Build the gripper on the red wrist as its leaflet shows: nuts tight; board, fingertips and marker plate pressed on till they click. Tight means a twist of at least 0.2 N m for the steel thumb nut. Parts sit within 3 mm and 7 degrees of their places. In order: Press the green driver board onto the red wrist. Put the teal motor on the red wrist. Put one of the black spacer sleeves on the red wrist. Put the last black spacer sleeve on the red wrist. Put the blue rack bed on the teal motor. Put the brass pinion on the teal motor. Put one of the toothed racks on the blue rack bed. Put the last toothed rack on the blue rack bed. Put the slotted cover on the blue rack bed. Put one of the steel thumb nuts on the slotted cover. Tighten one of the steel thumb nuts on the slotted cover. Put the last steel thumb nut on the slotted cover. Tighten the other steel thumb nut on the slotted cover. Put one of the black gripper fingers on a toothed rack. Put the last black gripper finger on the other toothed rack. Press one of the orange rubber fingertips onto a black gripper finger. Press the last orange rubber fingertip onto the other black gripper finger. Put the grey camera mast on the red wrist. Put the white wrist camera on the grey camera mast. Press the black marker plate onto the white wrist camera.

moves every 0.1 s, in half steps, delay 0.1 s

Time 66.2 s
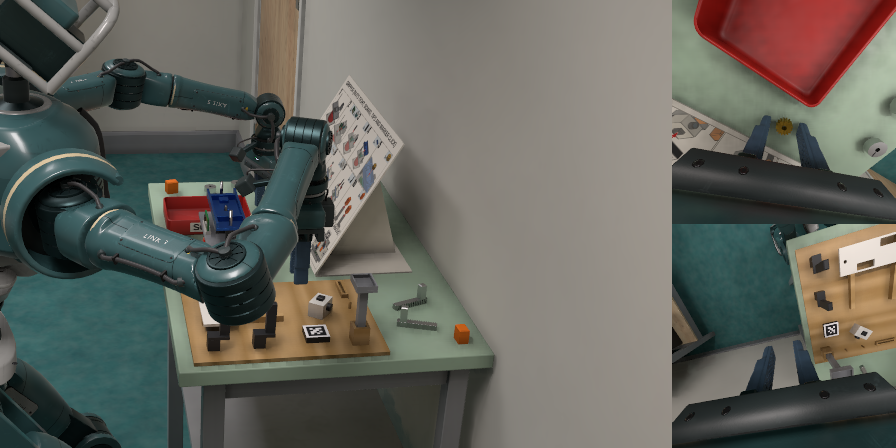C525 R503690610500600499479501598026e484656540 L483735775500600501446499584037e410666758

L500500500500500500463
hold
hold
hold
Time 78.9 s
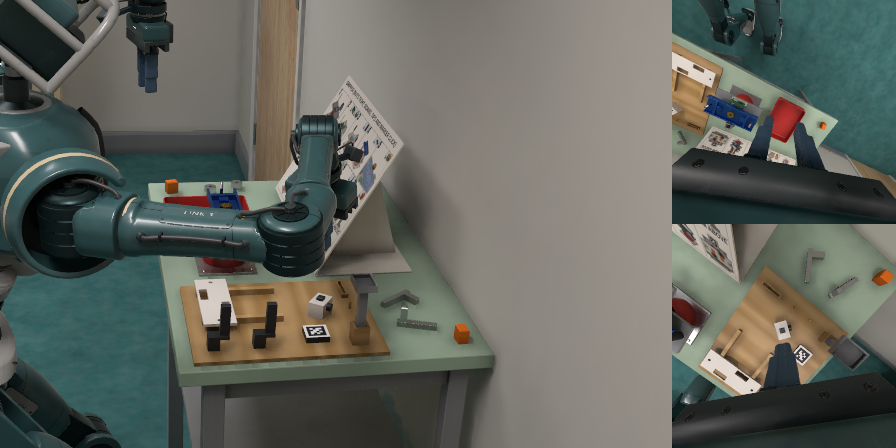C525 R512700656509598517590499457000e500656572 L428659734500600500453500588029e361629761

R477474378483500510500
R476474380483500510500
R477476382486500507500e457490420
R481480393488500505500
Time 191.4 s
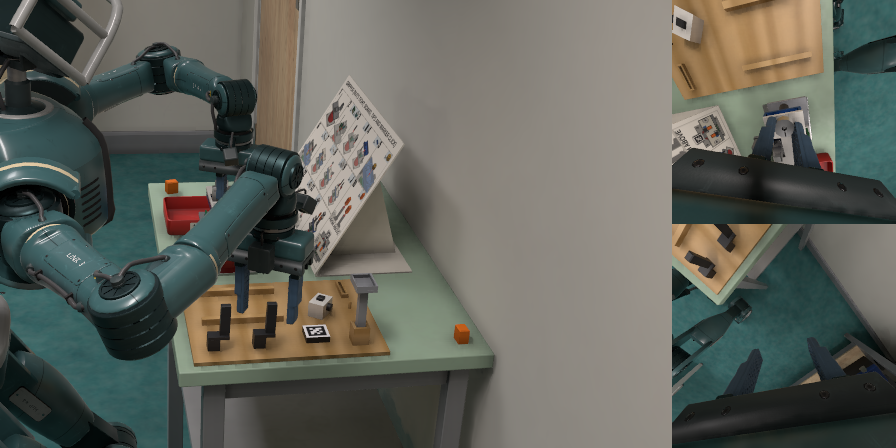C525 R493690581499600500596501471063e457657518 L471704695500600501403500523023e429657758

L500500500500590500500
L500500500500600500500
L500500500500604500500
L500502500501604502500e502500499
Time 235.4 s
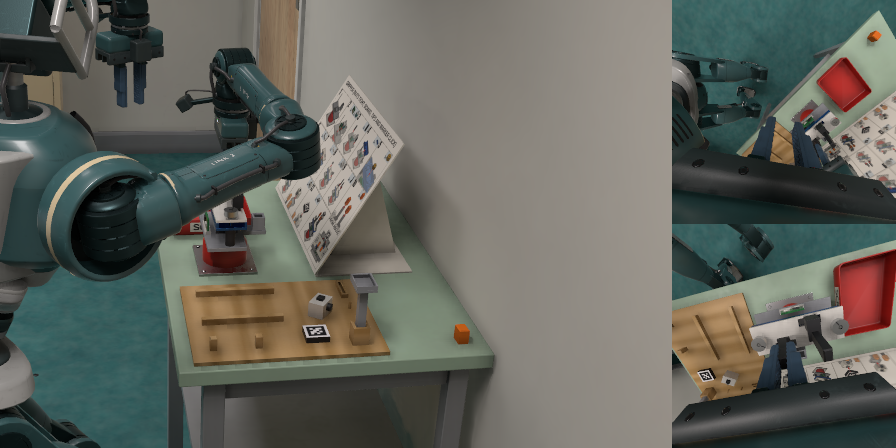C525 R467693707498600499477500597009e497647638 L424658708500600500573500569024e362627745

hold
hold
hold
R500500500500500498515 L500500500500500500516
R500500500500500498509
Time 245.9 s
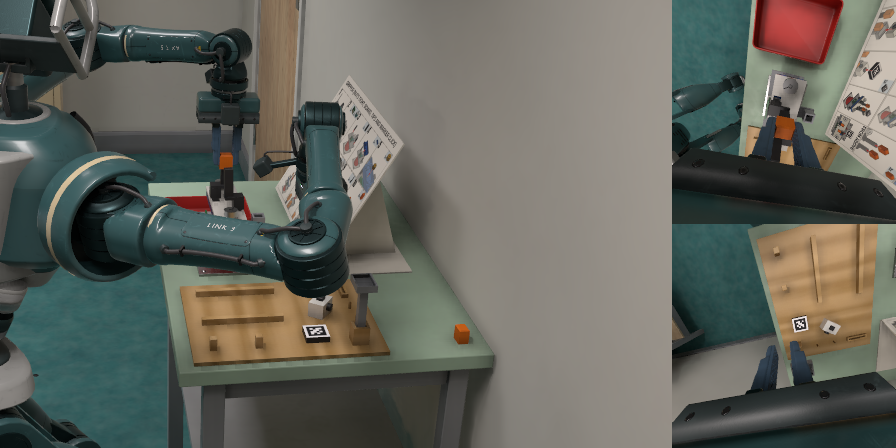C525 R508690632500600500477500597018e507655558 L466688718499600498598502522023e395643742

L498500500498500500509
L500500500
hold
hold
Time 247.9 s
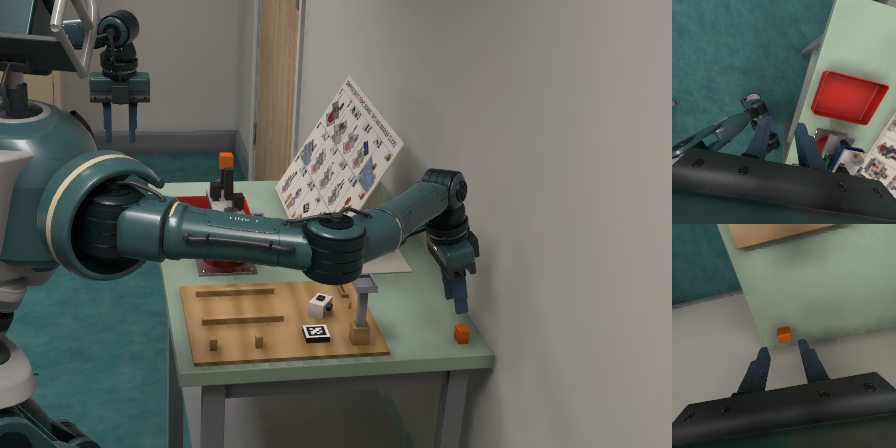C525 R571720650522597506474500596040e514664584 L412689740500600499598500522032e340650749

R512530503 L471506512
hold
L498500500
hold
hold
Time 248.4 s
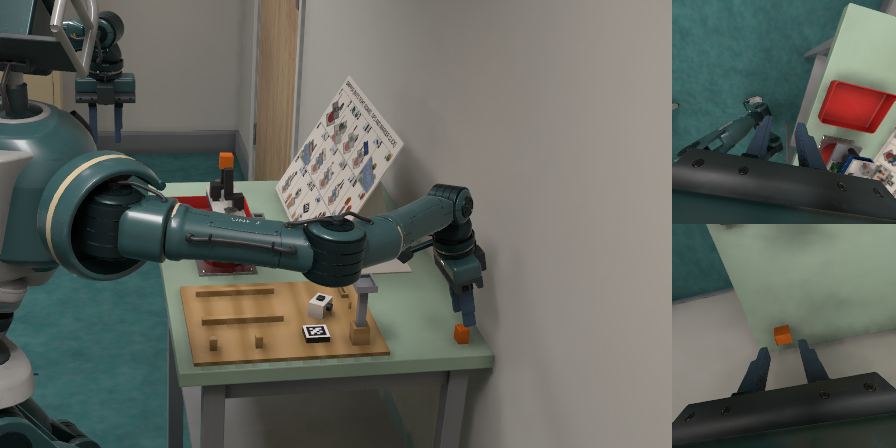C525 R574725651523597506474500596040e514667587 L406690742500600499598500522032e332652747

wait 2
R500512502
R502524502500498500500
R502532502
R502532502
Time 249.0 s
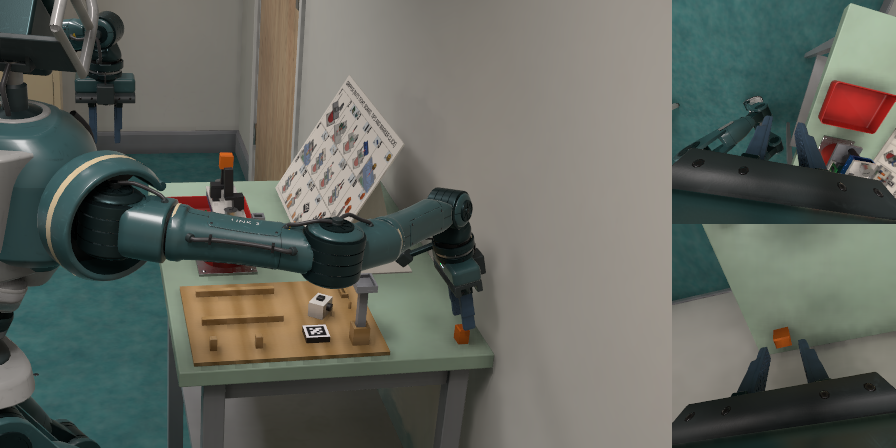C525 R574728651523597507473500596040e514668588 L406690742500600499598501522032e332652747

R500528500
R500522498
hold
R500504500
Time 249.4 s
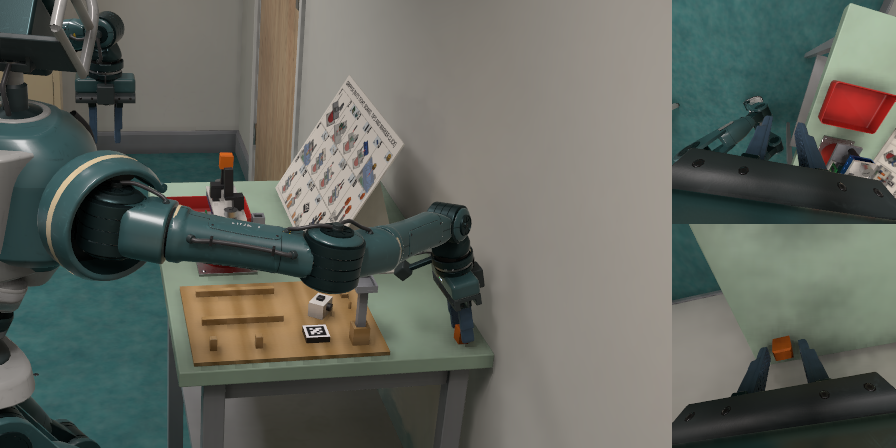C525 R574734651523597507473500596040e514670589 L406690742500600499598501522032e332652747

hold
hold
R500500500500500500460
hold
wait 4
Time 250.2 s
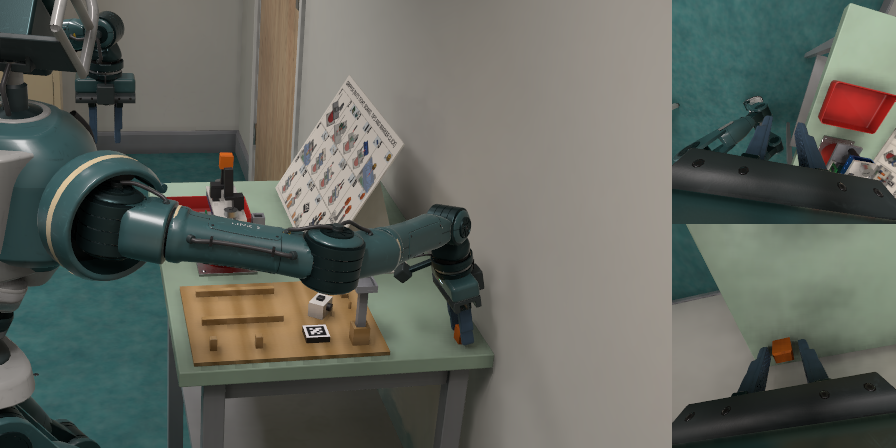C525 R574734651523597507473500596035e514670589 L406690742500600499598501522032e332652747

hold
hold
R500496500
R498482500502500502500
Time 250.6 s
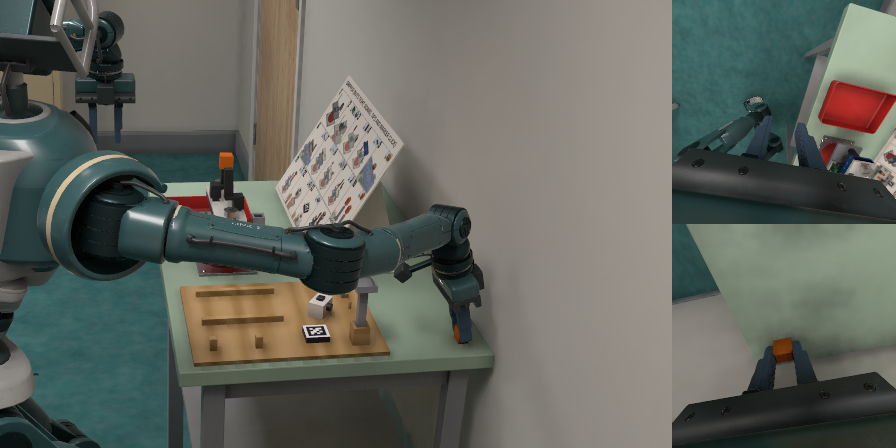C525 R574734651523597507473500596023e514670589 L406690742500600499598501522032e332652747

R494464502504502502500
R480444507508504504500
R465428514510506507500
R451424519510506507500
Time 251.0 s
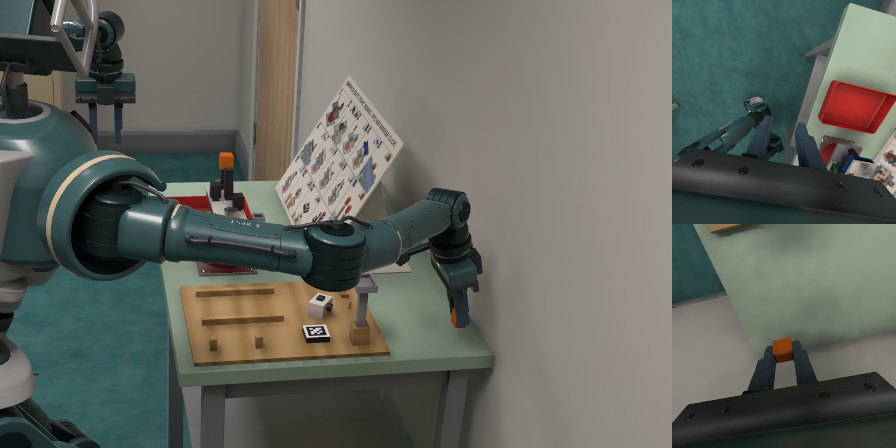C525 R571725652522597511475495597023e514668586 L406690742500600499598501522032e332652747

R441426521510504507500
R435432524508504508500
R431436526506504508500
R429436526504504508500e498472492
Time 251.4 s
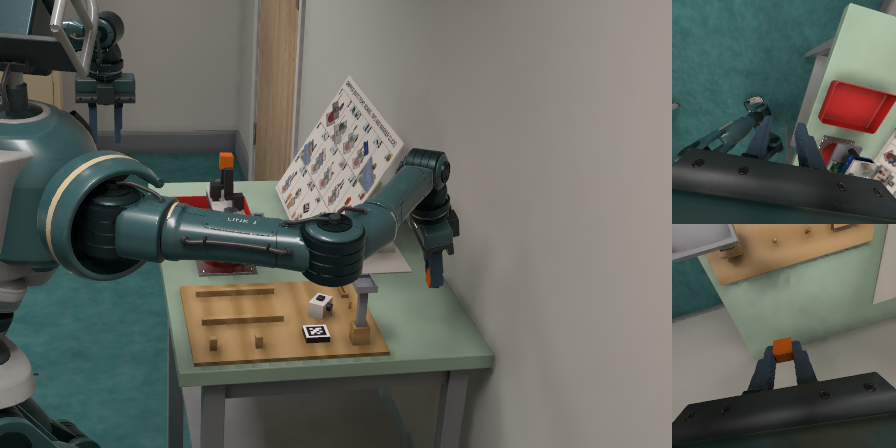C525 R558709657517597517479487597023e514663581 L406690742500600499598501522032e332652747

R429440526504504508500
R424442530505506512500
R422446532503506518500
R422448534499508526500
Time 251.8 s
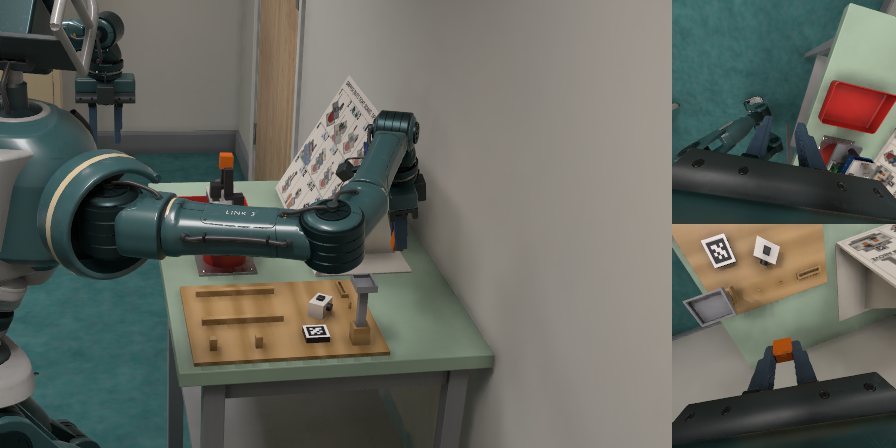C525 R542696663511597520484482597023e514657581 L406690742500600499598501522032e332652747

R420450535496512530500
R420452539493514526500
R420456541493516522500
R420458543493520518500
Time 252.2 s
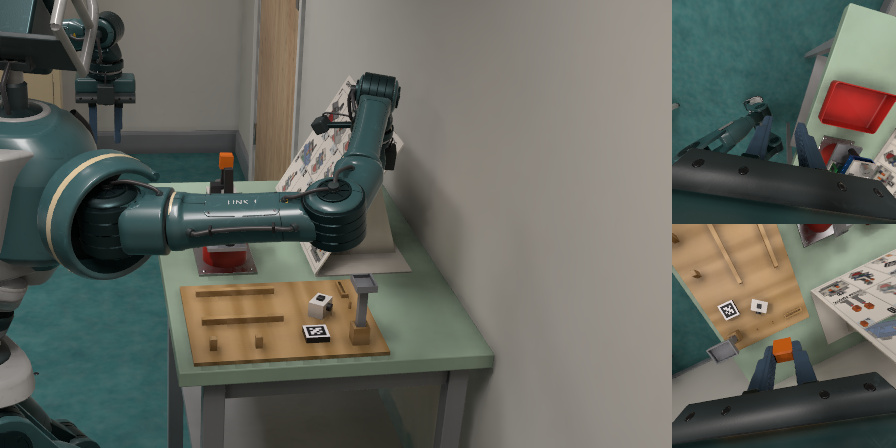C525 R524685671493598516497483599023e514653589 L406690742500600499598501522032e332652747

R422462542493522512500
R422462544490522509500e489470555
R422464546490522509500e485468555
R423466548490524509500e481468561
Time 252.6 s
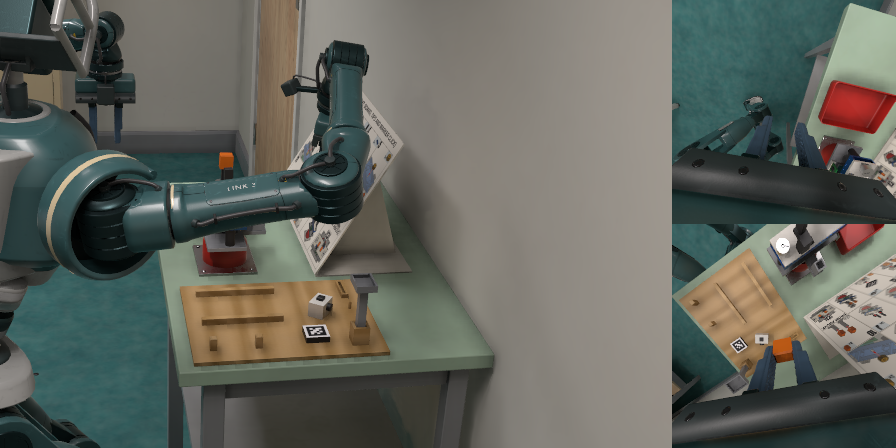C525 R507676681487598512515490598023e513648601 L406690742500600499598501522032e332652747

R422468546488528507500
R422472546488530507500
R423476548488534507500
R421480553484540509500
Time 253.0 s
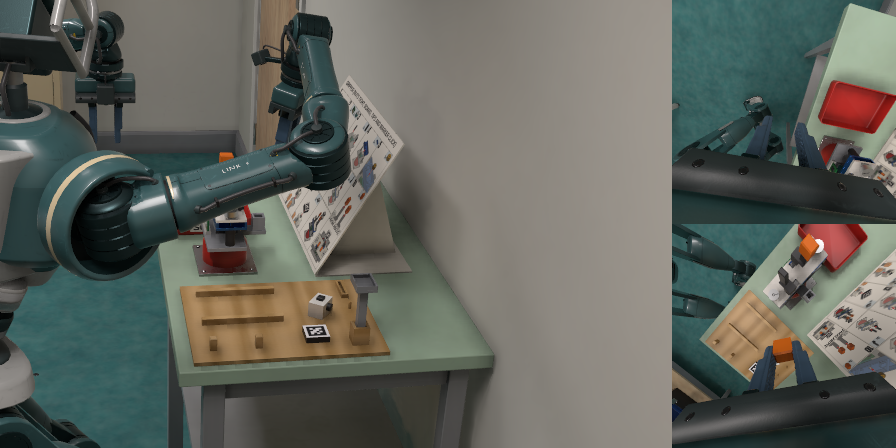C525 R490670691483598506536500593023e508641615 L406690742500600499598501522032e333652747

R421488553485546511500
R425498552482560505500
R433508548480570497500
R452520535475572481500
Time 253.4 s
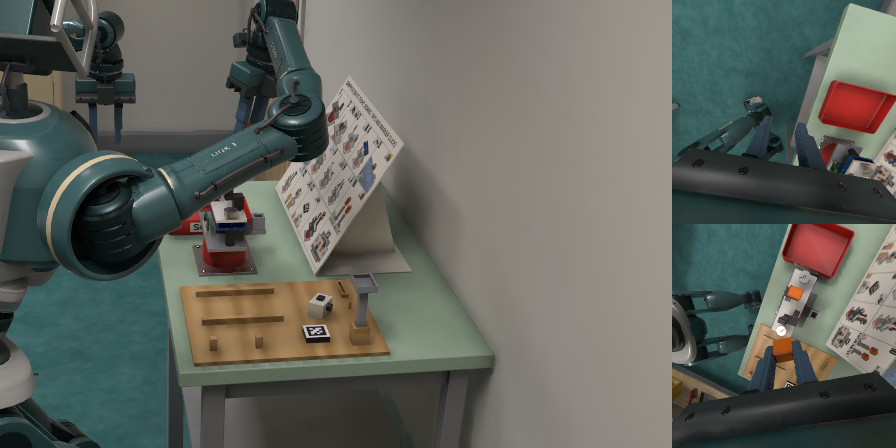C525 R473668703481598500569514571023e499637630 L406690742500600499598501522032e333652747

R473526522470568468500e439466554
R488530509466558464500e431460548
R496534500468544466500e430464544
R502536498481524479500e459484526
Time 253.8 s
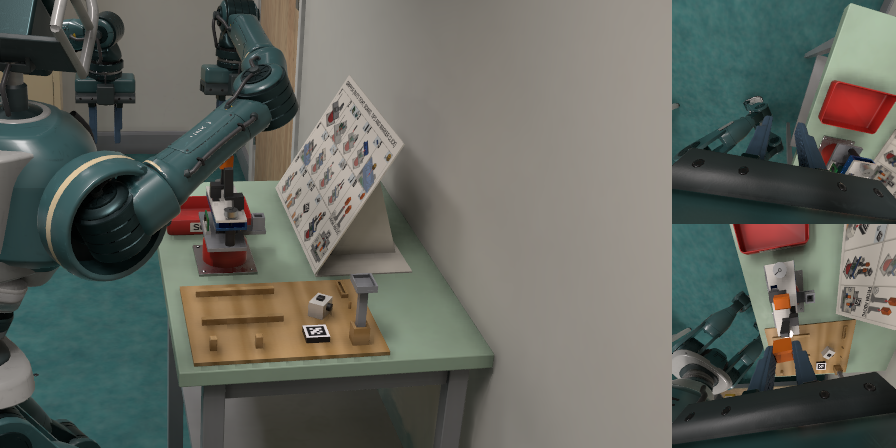C525 R467674706500598482596505528023e486630642 L406690742500600499598501522032e333652747

R502536498
R502524498
hold
hold
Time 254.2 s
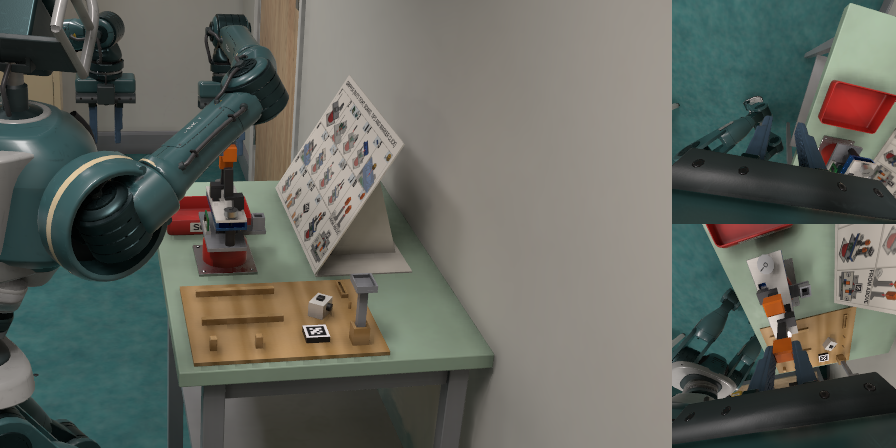C525 R468680706505597477598500522023e482629645 L406690742500600499598501522032e333653747

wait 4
R500502500500500498500
R498506500
R498510500500498496500
R498510500500498496500
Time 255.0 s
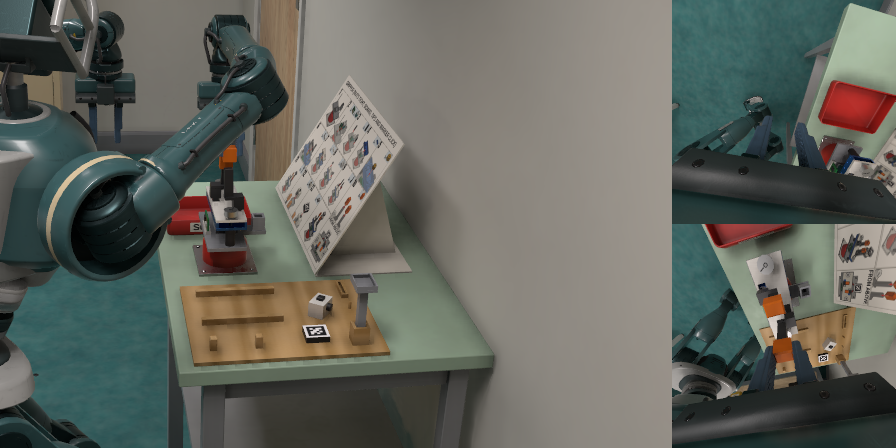C525 R467680706506597477598500522023e482629645 L406690742500600499598501522032e333653747

R498510500500498496500
R498510500
R500510500
R500510500
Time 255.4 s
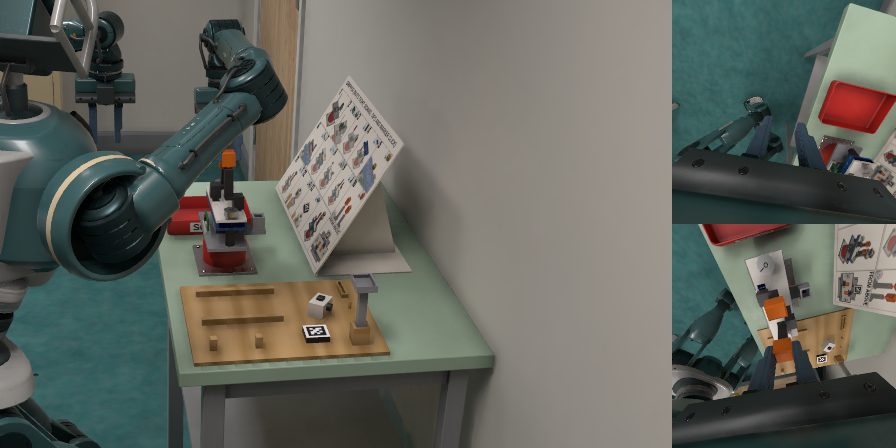C525 R467683706509597477597497523023e481629645 L406690742500600499598501522032e333653747

R500510500
R500514500
R502518500
R504522500
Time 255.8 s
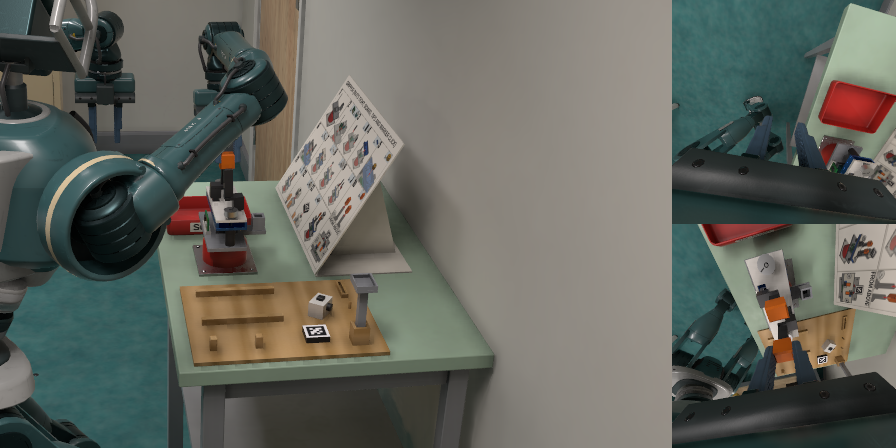C525 R467683706509597477597497523023e482629646 L406690742500600499598500522032e332652747

R502502502
R500500500
hold
hold
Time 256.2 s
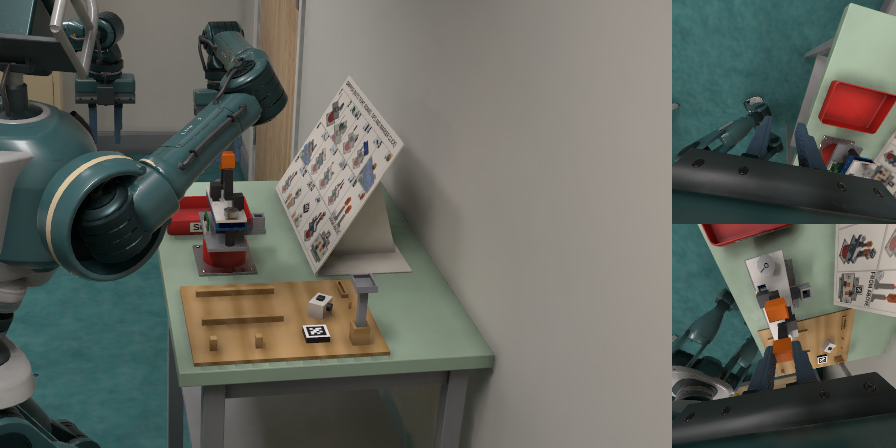C525 R467683706509597476597497523023e482629646 L406690742500600499598501522032e332653747

hold
hold
R500498500
R500496500
R500496500
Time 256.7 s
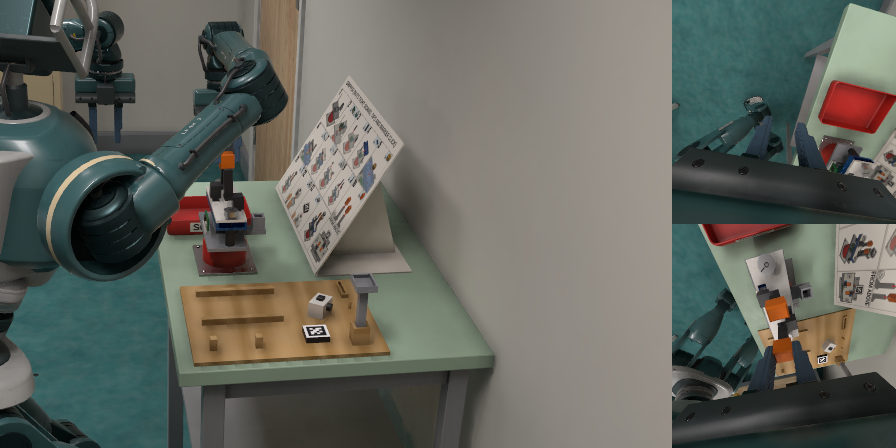C525 R467683706509597477597497523023e482629645 L406690742500600499598501522032e333653747

hold
hold
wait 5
R500500500500500502500
R502502500
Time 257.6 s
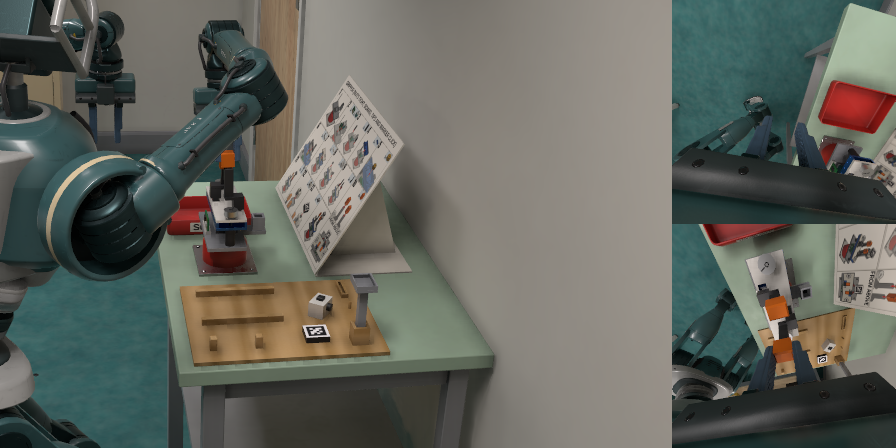C525 R467683706508597477597497523023e482629645 L406690742500600499598501522032e333653747

R502506500
R500510500
R500512500
R500514500
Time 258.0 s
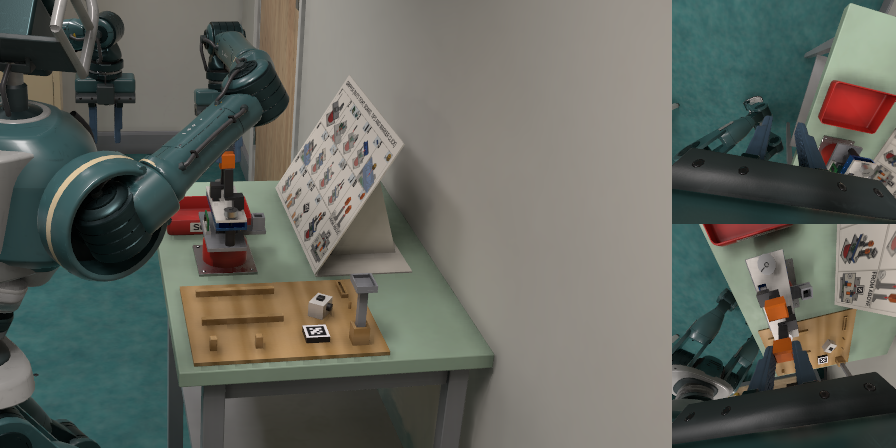C525 R467683706508597477597498523023e482630645 L406690742500600499598501522032e333652747

R502518502
R502522502
R504526502
R506530502
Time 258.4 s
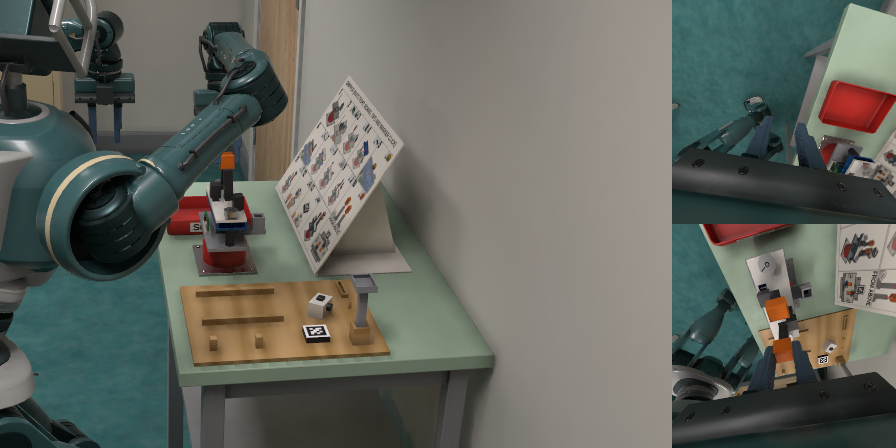C525 R466684706508597476597498523024e482630646 L406690742500600499598500522032e332652747

R502500502
hold
R500500500
hold
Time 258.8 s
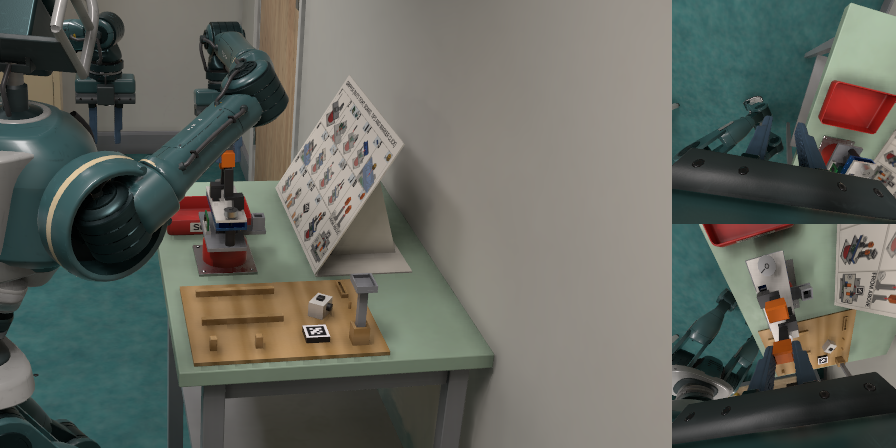C525 R467684706508597477597498523023e482630646 L406690742500600499598501522032e333653747

hold
hold
R500494498
R500490498
R500492500
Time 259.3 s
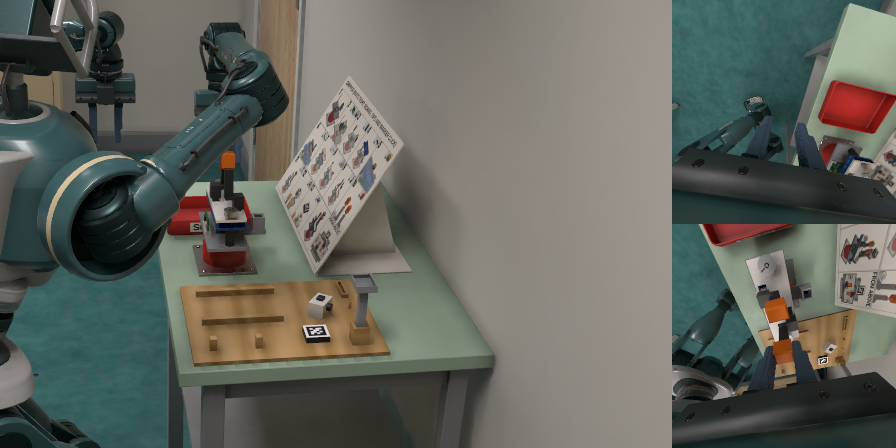C525 R467683706508597477597498523023e482630645 L406690742500600499598501522032e333653747

hold
hold
hold
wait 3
R500500500506500500500
